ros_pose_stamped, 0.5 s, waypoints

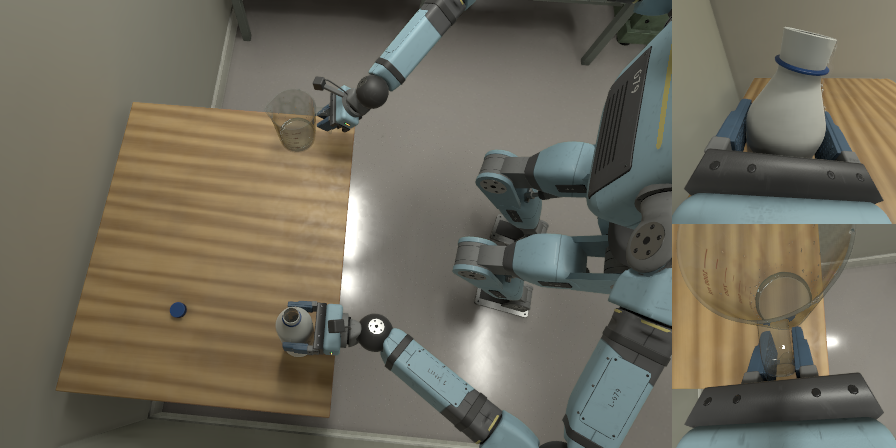R 755 76 90, 63 22 -74, 33 -94 0, 22. L 630 603 178, 96 27 0, 27 -95 -19, 73. Camera 518 630 1087, 11 -28 -95, -94 -34 0
right_pose: {position: {x: 0.7548, y: 0.0757, z: 0.0905}, orientation: {x: -0.920, y: -0.157, z: -0.354, w: 0.060}}
right_gripper: {position: 0.0219}
left_pose: {position: {x: 0.6304, y: 0.6029, z: 0.1783}, orientation: {x: -0.707, y: -0.031, z: -0.688, w: 0.162}}
left_gripper: {position: 0.0730}

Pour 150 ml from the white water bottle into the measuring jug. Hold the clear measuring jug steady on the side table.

right_pose: {position: {x: 0.7542, y: 0.0761, z: 0.0909}, orientation: {x: -0.921, y: -0.151, z: -0.354, w: 0.058}}
right_gripper: {position: 0.0140}
left_pose: {position: {x: 0.5740, y: 0.6944, z: 0.1675}, orientation: {x: -0.691, y: -0.144, z: -0.689, w: 0.162}}
left_gripper: {position: 0.0654}
